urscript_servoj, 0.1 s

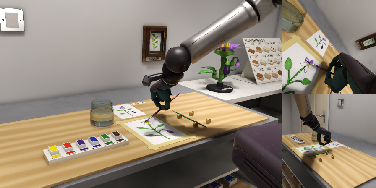R joints 13 54 58 110 69 -55 -97, 530 212 47, 11 -25 -96, 94 33 2, 0, tips 17 37 106, 19 53 109, 7 44 65, -10 42 58, -21 40 53. Torso joints 697. Base. Camera -306 469 359, 94 -20 -28, -19 -98 4
servoj([0.2195, 0.9474, 1.0207, 1.9153, 1.2083, -0.9597, -1.6883])
rq_move(255)
set_thumb([0.017, 0.037, 0.106])
set_index([0.019, 0.053, 0.109])
set_middle([0.007, 0.044, 0.065])
set_ring([-0.010, 0.042, 0.058])
set_little([-0.021, 0.040, 0.053])
set_torso([0.697])
set_base([0.000, 0.000, 0.0000])

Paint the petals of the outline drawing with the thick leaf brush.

servoj([0.2359, 0.9419, 1.0191, 1.9222, 1.2046, -0.9480, -1.6931])
rq_move(254)
set_thumb([0.018, 0.040, 0.105])
set_index([0.020, 0.049, 0.106])
set_middle([0.006, 0.044, 0.065])
set_ring([-0.011, 0.043, 0.057])
set_little([-0.020, 0.040, 0.054])
set_base([0.000, 0.000, 0.0001])
